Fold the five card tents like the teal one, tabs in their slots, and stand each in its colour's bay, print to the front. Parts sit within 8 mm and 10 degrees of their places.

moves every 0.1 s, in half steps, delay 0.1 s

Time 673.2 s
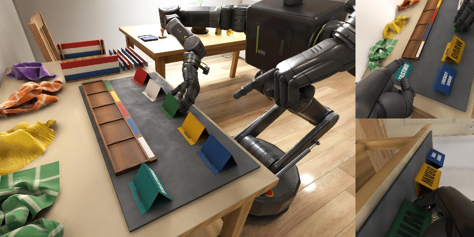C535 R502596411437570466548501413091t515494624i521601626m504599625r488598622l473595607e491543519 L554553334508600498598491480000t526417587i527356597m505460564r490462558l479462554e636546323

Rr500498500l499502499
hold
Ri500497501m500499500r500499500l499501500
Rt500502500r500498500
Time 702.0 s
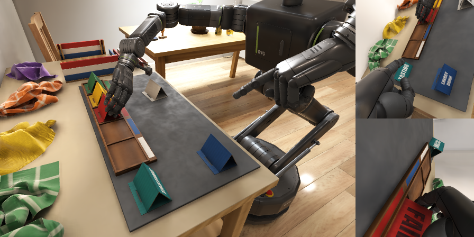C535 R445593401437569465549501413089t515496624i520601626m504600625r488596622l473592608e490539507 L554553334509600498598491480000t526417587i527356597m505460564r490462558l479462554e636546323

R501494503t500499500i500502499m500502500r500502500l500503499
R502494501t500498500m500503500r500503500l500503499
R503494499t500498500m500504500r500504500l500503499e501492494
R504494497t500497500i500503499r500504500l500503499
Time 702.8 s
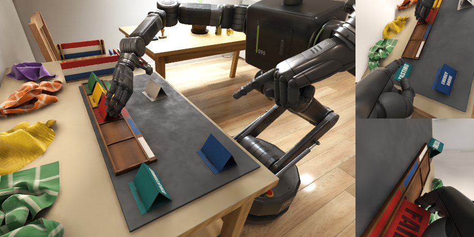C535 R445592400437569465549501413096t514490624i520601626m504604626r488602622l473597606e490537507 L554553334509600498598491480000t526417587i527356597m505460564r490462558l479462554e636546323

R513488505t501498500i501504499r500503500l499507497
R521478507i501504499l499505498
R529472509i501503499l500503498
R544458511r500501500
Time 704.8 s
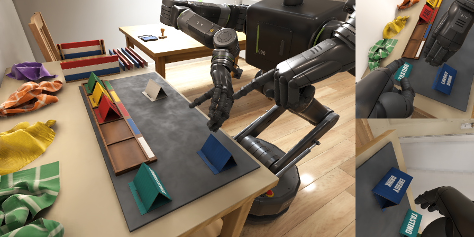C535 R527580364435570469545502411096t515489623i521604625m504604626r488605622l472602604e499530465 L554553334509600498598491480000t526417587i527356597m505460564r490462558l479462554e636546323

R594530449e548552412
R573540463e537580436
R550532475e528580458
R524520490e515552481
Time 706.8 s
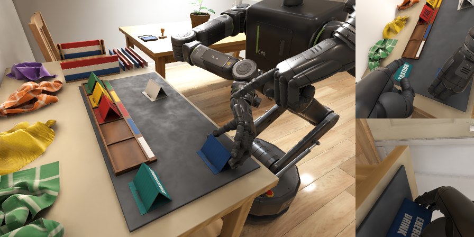C535 R532596352435569469544501410096t515488623i521604625m504606626r488606622l471604602e508557453 L554553334509600498598491480000t526417587i527356597m505460564r490462558l479462554e636546323

hold
hold
Rt500506502i500495501m500495500r500495500l501496502
Ri500495501m500490500r500490500l501492504
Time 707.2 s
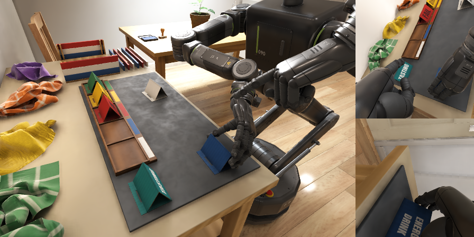C535 R532596352435569469544501410096t515490624i521600626m504604626r488604622l472603603e508557453 L554553334508600498598491480000t526417587i527356597m505460564r490462558l479462554e636546323

Rt500506501i500497500
Rt500501500i500505498m500496499r500496500
Rt500503501i500505499m500502500r500499500l500499501
Rt500504501i500504499m500502500
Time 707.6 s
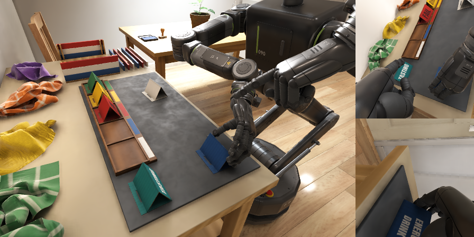C535 R532596352435569469544501410093t515492624i521601626m504598625r488597622l472597606e508557453 L554553334508600498598491480000t526417587i527356597m505460564r490462558l479462554e636546323

Rt500506501i500501499m500500501r500498500l500499501
Ri500499500m500499500r500499500l500499500
Rr500498500l500499500
Ri500498501m500498500r500498500l500499500
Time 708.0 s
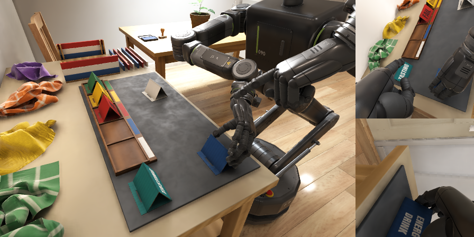C535 R532596352435569469544501410088t515496625i521602625m504598626r488596622l472596606e508557453 L554553334508600498598491480000t526417587i527356597m505460564r490462558l479462554e636546323

Rt500502500i500497501l500499501
R501496503
R501490503
R500480504t500503501r500499500
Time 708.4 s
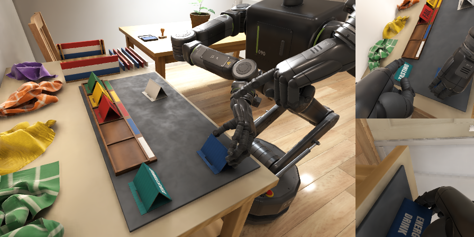C535 R532595353435569469544501410087t515496624i521600626m504596626r488594622l472595607e508557453 L554553334508600498598491480000t526417587i527356597m505460564r490462558l479462554e636546323

R496466507m500499500
R488458509
R467464523
R447478539
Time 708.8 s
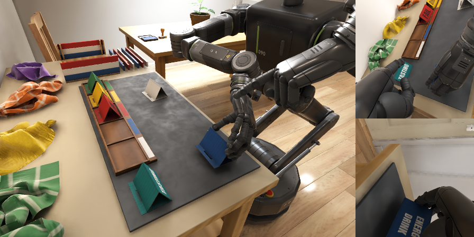C535 R528589355435569469544501410087t515496625i521601626m504596626r488594622l472595607e505553455 L554553334508600498598491480000t526417587i527356597m505460564r490462558l479462554e636546323

R424490556
R415494563500498500500e455488582
R409498566e456486588
R409498566500498500500
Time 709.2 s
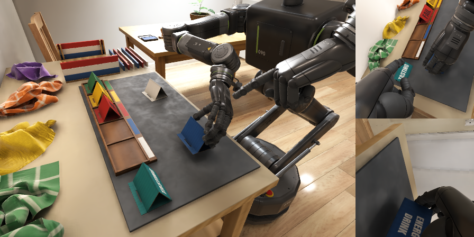C535 R512588367435569469545501410087t515496625i521601626m504596626r488594622l472595607e497551470 L554553334508600498598491480000t526417587i527356597m505460564r490462558l479462554e636546323

R407500565500498500500
R407496565500498500500
R406496567500498500500
R409498566
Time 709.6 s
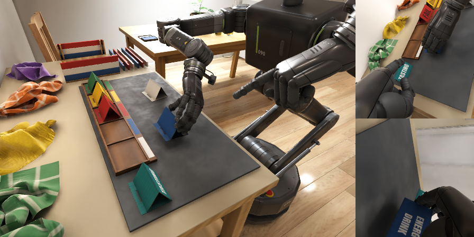C535 R494588379436569467546501411087t515496625i521601626m504596626r488594622l472595607e491550488 L554553334508600498598491480000t526417587i527356597m505460564r490462558l479462554e636546323

R405498557500498500500
R400498541e495472550
R397498509
R399498481
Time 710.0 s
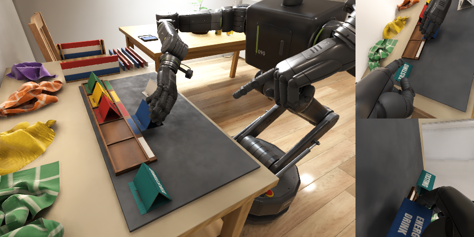C535 R477588385436569467547501412087t515496625i521601626m504596626r488594622l472595607e490545499 L554553334508600498598491480000t526417587i527356597m505460564r490462558l479462554e636546323

R409500462
R417496459
R442496468
R460494481
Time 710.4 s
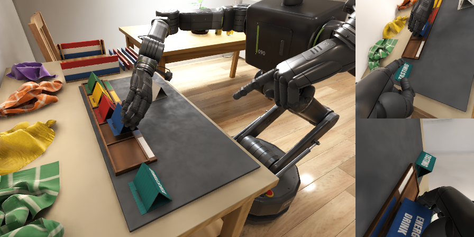C535 R460588378436570467546501411087t515496625i521601626m504596626r488594622l472595607e490543491 L554553334509600498598491480000t526417587i527356597m505460564r490462558l479462554e636546323

R483496493
hold
hold
hold
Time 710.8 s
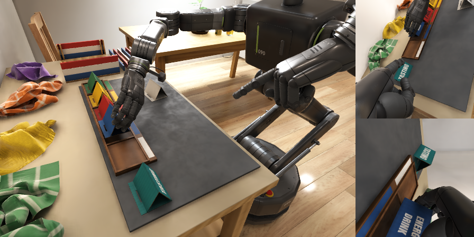C535 R458588377436569467546501411087t515496625i521601626m504596626r488594622l472595607e491543489 L554553334508600498598491480000t526417587i527356597m505460564r490462558l479462554e636546323

hold
R504508502501500498500
R505518503
R505524503
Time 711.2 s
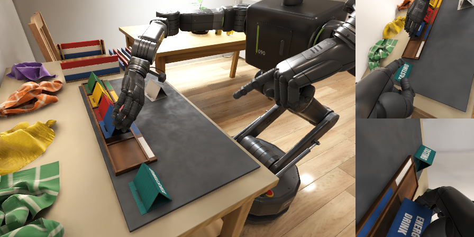C535 R458590377436570468547501411087t515496625i521601626m504596626r488594622l472595607e491544489 L554553334508600498598491480000t526417587i527356597m505460564r490462558l479462554e636546323

R503520504
R501514503
R501508503e499498493
Re500496496
